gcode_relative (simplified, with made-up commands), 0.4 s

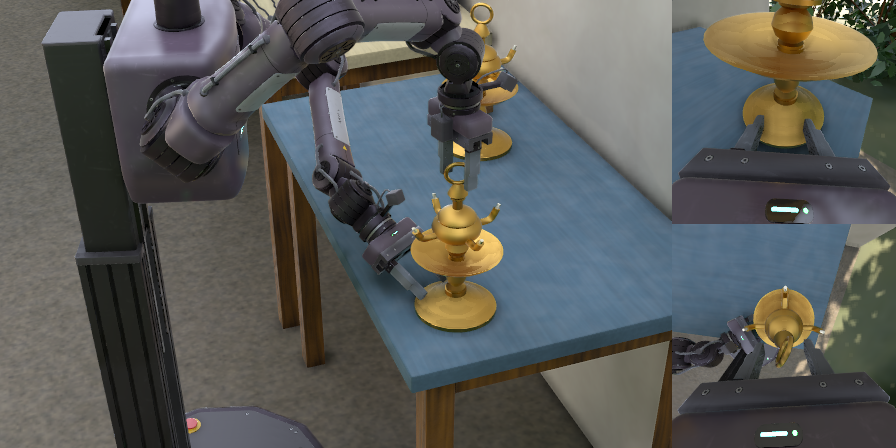R 487 -94 1061, 0 0 -100, 50 -87 0, 56. L 448 -59 818, 65 -58 -49, -67 -74 -1, 56. Base. Camera 307 -1537 1910, -1 84 -54, 100 -1 -4

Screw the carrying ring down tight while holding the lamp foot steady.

T1 G91 G1 X-0.2 Y0.5 Z-0.3 A0.0 B0.0 C46.7 S56.0
